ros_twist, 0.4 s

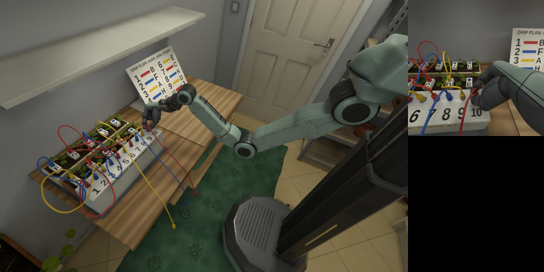R 778 176 956, 14 51 -85, 94 -34 -5, 0, tips 17 45 148, 27 65 149, 8 54 75, -13 51 67. Base. Camera 280 674 1613, 27 -64 -72, -88 -46 9

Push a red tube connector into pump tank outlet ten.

twist: {linear: {x: 0.000, y: -0.001, z: -0.003}, angular: {x: 0.00, y: 0.00, z: 0.00}}
gripper: {position: 0.002}
thumb: {thumb_x: -0.003, thumb_y: -0.021, thumb_z: 0.006}
index: {index_x: -0.005, index_y: 0.025, index_z: 0.007}
middle: {middle_x: 0.000, middle_y: 0.000, middle_z: 0.000}
ring: {ring_x: 0.000, ring_y: 0.000, ring_z: 0.000}
cmd_vel: {linear: {x: 0.000, y: 0.000}, angular: {z: -0.003}}
